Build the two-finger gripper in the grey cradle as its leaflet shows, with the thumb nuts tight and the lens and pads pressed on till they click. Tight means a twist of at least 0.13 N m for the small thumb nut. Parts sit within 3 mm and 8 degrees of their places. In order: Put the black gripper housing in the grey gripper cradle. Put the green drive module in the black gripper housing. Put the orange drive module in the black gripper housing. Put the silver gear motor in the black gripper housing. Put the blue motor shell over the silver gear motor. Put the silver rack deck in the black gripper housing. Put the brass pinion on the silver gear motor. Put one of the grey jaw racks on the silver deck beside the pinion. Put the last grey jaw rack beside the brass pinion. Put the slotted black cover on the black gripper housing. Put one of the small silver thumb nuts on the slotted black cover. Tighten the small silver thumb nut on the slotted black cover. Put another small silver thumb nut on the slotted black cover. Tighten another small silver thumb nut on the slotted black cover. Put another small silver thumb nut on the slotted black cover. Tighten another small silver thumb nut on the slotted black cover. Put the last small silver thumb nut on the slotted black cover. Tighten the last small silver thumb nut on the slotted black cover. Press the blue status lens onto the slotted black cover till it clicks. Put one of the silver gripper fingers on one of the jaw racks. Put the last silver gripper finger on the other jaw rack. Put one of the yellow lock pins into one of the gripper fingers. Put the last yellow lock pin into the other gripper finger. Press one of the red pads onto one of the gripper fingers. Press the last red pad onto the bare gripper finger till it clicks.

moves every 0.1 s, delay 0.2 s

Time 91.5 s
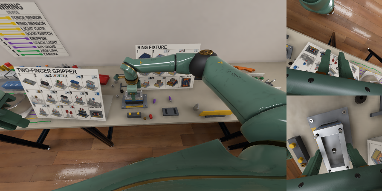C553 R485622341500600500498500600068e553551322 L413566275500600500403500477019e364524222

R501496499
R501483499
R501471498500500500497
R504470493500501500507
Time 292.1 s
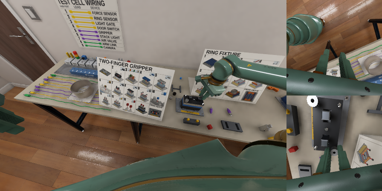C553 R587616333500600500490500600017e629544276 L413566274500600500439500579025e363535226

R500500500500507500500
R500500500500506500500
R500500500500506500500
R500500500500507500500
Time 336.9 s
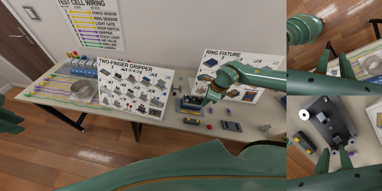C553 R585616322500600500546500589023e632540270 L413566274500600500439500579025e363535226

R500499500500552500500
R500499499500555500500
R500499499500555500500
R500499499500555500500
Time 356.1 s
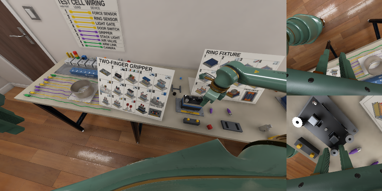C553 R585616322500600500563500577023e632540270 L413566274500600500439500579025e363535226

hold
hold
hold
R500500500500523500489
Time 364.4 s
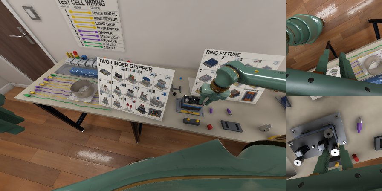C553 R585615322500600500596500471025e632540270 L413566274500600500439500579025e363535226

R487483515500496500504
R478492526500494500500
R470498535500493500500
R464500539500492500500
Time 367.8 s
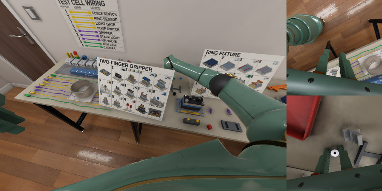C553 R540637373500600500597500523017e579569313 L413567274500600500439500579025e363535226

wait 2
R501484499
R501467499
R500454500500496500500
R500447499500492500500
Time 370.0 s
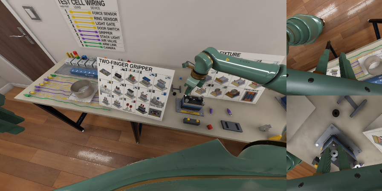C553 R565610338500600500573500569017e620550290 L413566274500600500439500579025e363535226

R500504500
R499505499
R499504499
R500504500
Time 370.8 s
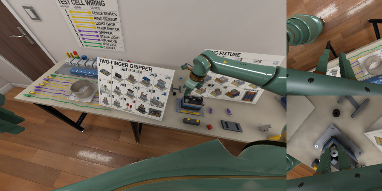C553 R565613338500600500573500568017e620551290 L413566274500600500439500579025e363535226

R500504500
R500504499
R500504499
R500504500
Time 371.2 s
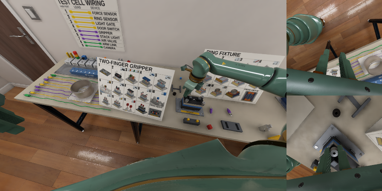C553 R565615338500600500573500568017e620552290 L413566274500600500439500579025e363535226

R500505500
R500500500
hold
hold
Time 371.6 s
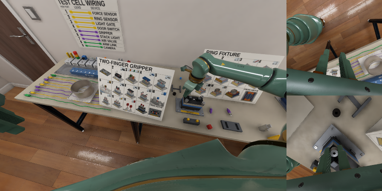C553 R565616338500600500573500568017e620552291 L413567274500600500439500579025e363535227

hold
hold
hold
R500500500500519500505
R500500500500538500500
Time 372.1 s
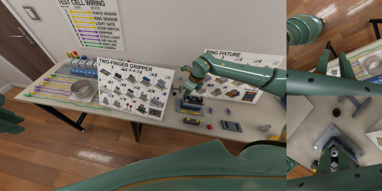C553 R565616338500600500573500568017e620552290 L413566274500600500439500579025e363535227

R499500500500545500500
R499500500500546500500
R499499500500546500500
R500500500500539500514
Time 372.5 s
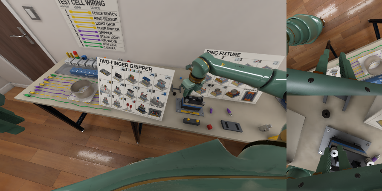C553 R565616338500600500596500529017e620554290 L413566274500600500439500579025e363535227

R500500500500503500506
R500500499500465500500
R500499499500448500500
R500499500500445500500
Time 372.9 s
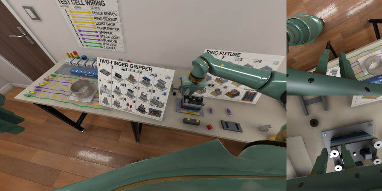C553 R565616338500600499599500487029e619555290 L413566274500600500439500579025e363535226

R500499500500445500500
R500500500500445500500
R500500499499445500500
R500499499499453500490
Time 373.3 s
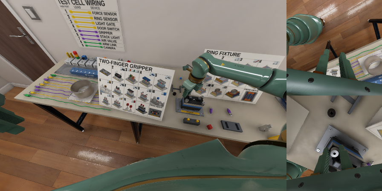C553 R565616338500600500578500563023e620553290 L413566274500600500439500579025e363535226

R500499500500492501500
R500500500500533501500
R500500500500552500500
R500499500500555499500
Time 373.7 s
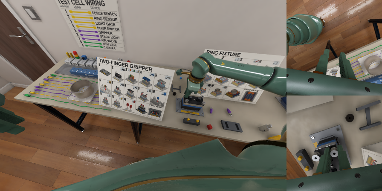C553 R565616337500600500535500594017e620551290 L413566274500600500439500579025e363535226

R500499500501555500495
R500499500501555500500
R500499500500555500500
R500499500500548500514
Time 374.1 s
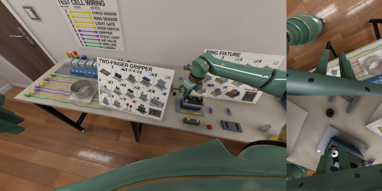C553 R565616337500600500592500540017e620554290 L413566274500600500439500579025e363535226

R500499500500509500506
R500500499500467500500
R500500499500448500500
R500500499500445500500
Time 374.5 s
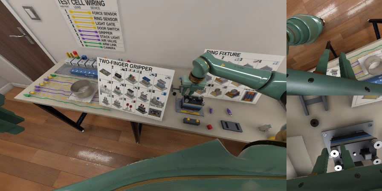C553 R565616338500600500599500487023e620555290 L413566274500600500439500579025e363535226

R500500500500445500500
R500499500500445500500
R500499500500445500500
R500500499500453500489
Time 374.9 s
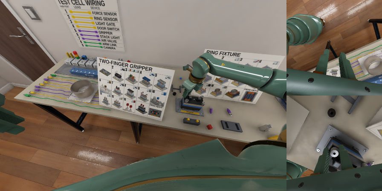C553 R565616338500600500578500563023e620553290 L413566274500600500439500579025e363535226

R500500499500492500500
R500500500500533500500
R500500500500552500500
R500500499500555500500
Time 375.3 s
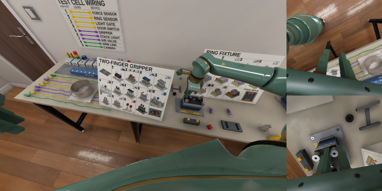C553 R565616338500600500535500594017e620552290 L413566274500600500439500579025e363535226

R500500499500555500500
R500500499500555500500
R500500499500555500500
R500500499500547500515
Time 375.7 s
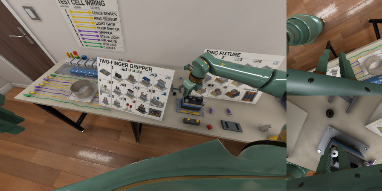C553 R565616338500600500592500539017e620554290 L413566274500600500439500579025e363535226

R500500499500508500506
R499500499500467500500
R500499500500449500500
R500499500500445500500
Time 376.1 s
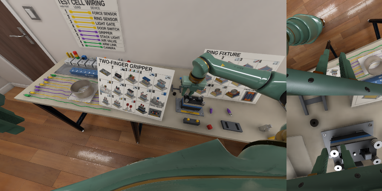C553 R565616338500600500599500487023e619556289 L413566274500600500439500579025e363535226

R500499500500445500500
R500499499500445500500
R500500500500445500500
R500500500500449500500
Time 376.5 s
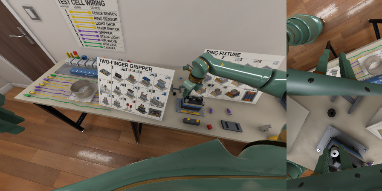C553 R565616338500600500578500562023e620553290 L413566274500600500439500579025e363535226

R500499500500468500500
hold
hold
hold
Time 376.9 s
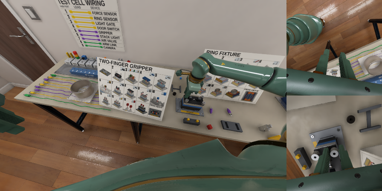C553 R565616338500600500520500598023e620551290 L413566274500600500439500579025e363535226

R500500500500523500490
R500500500500547500500
R500500499500555500500
R500500499500555500500
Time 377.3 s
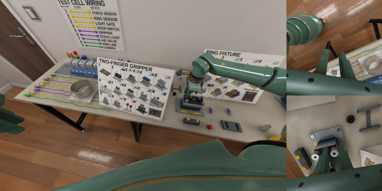C553 R565616338500600500532500595017e620552290 L413566274500600500439500579025e363535226

R500500499500554500495e500502499
R500500499500555500500
R500500499500555500500
R500500499501547500514
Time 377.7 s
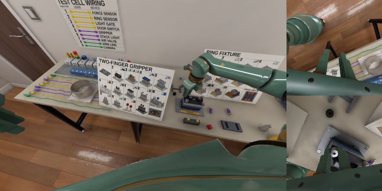C553 R565616338500600500592500540017e619554290 L413567274500600500439500579025e363535226

R500500499500508500506
R499500499500467500500
R499500499500448500500
R500500499499444500500
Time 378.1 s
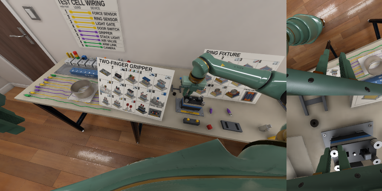C553 R565616338500600500599500487017e619555290 L413567274500600500439500579025e363535226

R500500499499444500500
R500499500500445500500
R500499500500445500500
R500500499500453500490
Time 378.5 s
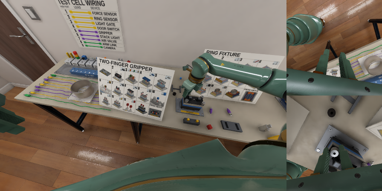C553 R565616338500600499578500563023e620553290 L413567274500600500439500579025e363535226

R500500499500492500500
R500500499500533500500
R500500500500552501500
R500500499500555501495
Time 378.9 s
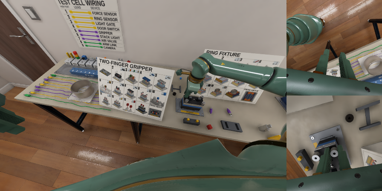C553 R565616338500600500535500594017e620551291 L413567274500600500439500579025e363535226

R500500499500555500500
R500500499500555500500
R500499499500555500500
R500499499500547500514
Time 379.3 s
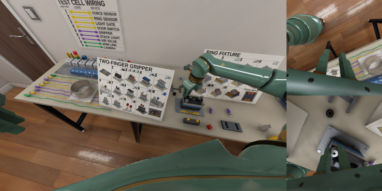C553 R565616338500600500592500539017e620554290 L413567274500600500439500579025e363535226

R500499499500509500506
R500499500500467500500
R500500500500448500500
R500500500500445500500
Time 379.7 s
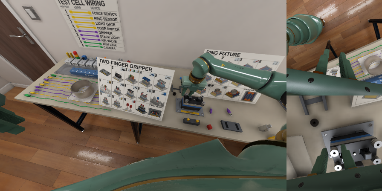C553 R565616338499600500599501487024e620555289 L413567274500600500439500579025e363535226

R500500500500445500500
R500500500500445500500
R500499499500445500500
R500499499500452500490
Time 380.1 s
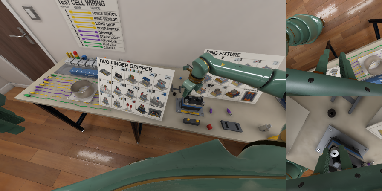C553 R565616338500600500578500563023e620553290 L413567274500600500439500579025e363535226

R500499500500492500500
R500500500500533500500
R500500500500552500500
R500500500500555500500
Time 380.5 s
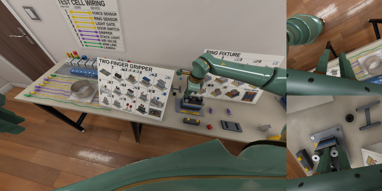C553 R565616338500600500535500594017e620552290 L413567274500600500439500579025e363535226

R500500500500555500495
R500500500500555500500
R500500500500555500500
R500500500501547500515
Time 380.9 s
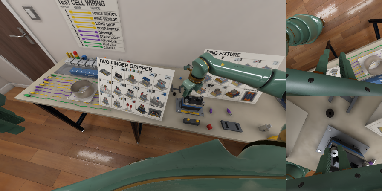C553 R565616338500600500592500540017e620554290 L413567274500600500439500579025e363535226

R500500500500508500506
R500500499500467500500
R500499499500449500500
R500499500500445500500
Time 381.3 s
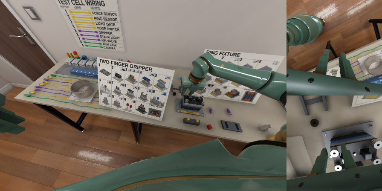C553 R565616338500600500599500487030e619556290 L413567274500600500439500579025e363535226

R500499500500445500500
R500500500500445500500
R500500499500445500500
R500499499500449500500
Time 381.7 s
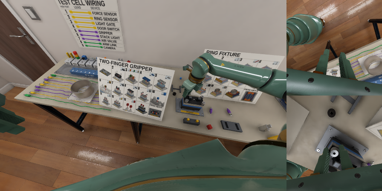C553 R565616338500600500578500563023e620553290 L413567274500600500439500579025e363535226

R500499500500468500500
hold
hold
R500500499500500500500
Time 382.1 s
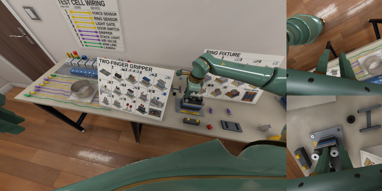C553 R565616338500600500520500598023e620551290 L413567274500600500439500579025e363535226

R500500499500504500489
R500500500500523500500
R500499500500544500500
R500499500500553500500
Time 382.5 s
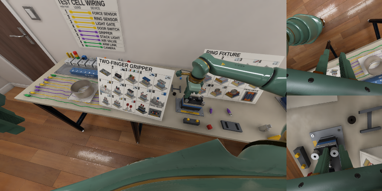C553 R565616338500600500521500598017e620551290 L413567274500600500439500579025e363535226

R500499500500555500500
R500499500500555500500e500502500
R500499500501555500500
R500499500501555500500
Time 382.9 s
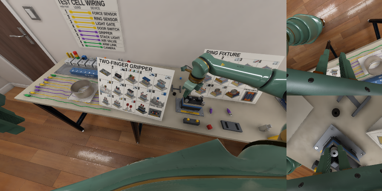C553 R565616338500600500582500558017e620554290 L413567274500600500439500579025e363535226

R500499500500547500515
R500499500500509500506
R500500499500467500500
R500500499500448500500
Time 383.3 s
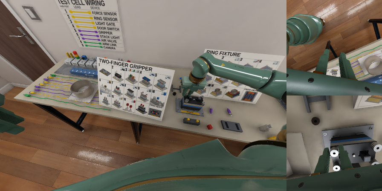C553 R565616338500600500598500483032e620555290 L413566274500600500439500579025e363535226

R500500500500445500500
R500499500500445500500
R500499499500445500500
R500500499500445500500
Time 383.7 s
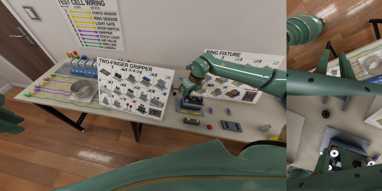C553 R565616338500600500589500545023e620553290 L413566274500600500439500579025e363535226

R500500500500453500489
R500500500500492500500
R500499500500533500500
R500499500500552500500
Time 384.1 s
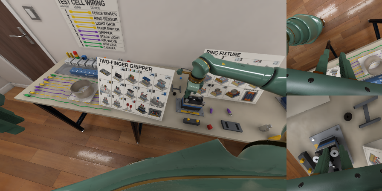C553 R565616338500600500531500595022e620551290 L413566274500600500439500579025e363535226

R500499500500555500500
R500499500500555500500
R500499499500555500500
R500499499501555500500
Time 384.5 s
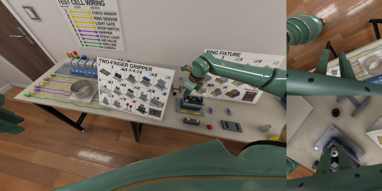C553 R565616338500600500582500558017e620553290 L413566274500600500439500579025e363535226

R500499499501547500515
R500499499500508500506
R500500500499467500500
R500500500500449500500
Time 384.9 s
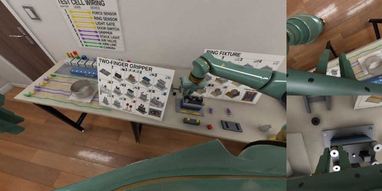C553 R565616337500600500598500482032e620555289 L413566274500600500439500579025e363535226

R500500500500445500500
R500499499500445500500
R500499499500445500500
R500500500500445500500
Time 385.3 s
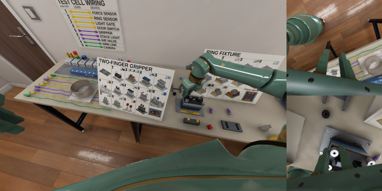C553 R565616338500600500589500545023e620553290 L413566274500600500439500579025e363535226

R500500500500453500489
R500499500500491500500
R500499499500533500500
R500499500500552500500
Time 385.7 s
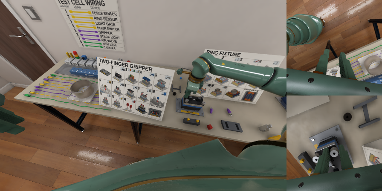C553 R565616338500600500531500595022e620551290 L413566274500600500439500579025e363535226

R500499500500555500500
R500499500500555500500
R500499499500555500500
R500499499501555500500
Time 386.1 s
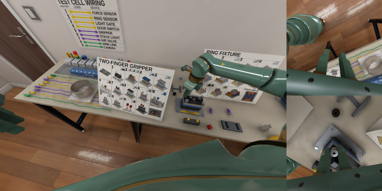C553 R565616338500600500581500558017e620553290 L413566274500600500439500579025e363535226

R500499499501548500514
R500499499500509500506
R500499499499467500500
R500500500500448500500
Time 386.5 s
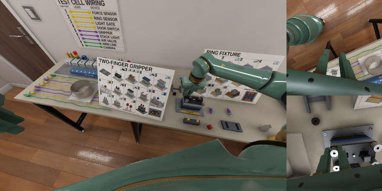C553 R565616337500600500598500482017e620556289 L413566274500600500439500579025e363535226

R500500500500445500500
R500499500500445500500
R500499500500445500500
R500500499500445500500
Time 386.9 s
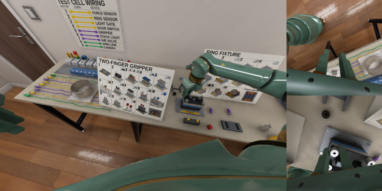C553 R565616337500600500590500545023e620554290 L413566274500600500439500579025e363535226

R500500499500449500500
R500499500500468500500
hold
R500500500500498500500
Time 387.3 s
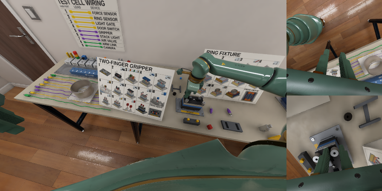C553 R565616338500600500529500596023e620551290 L413566274500600500439500579025e363535226

hold
hold
R500499500500524500490e500497501
R500499500500547500500
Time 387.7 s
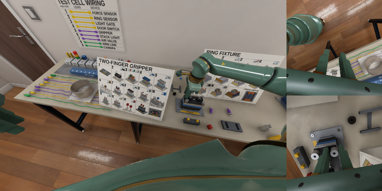C553 R565616338500600500518500598023e620551290 L413566274500600500439500579025e363535226

R500499500500555500500
R500499499500555500500
R500499499500555500495
R500499499500555500500
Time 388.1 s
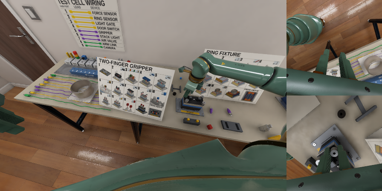C553 R565616338500600500568500573017e620551291 L413566274500600500439500579025e363535226

R500499499501555500500
R500499499501547500514
R500499499500508500506
R500500500499467500500
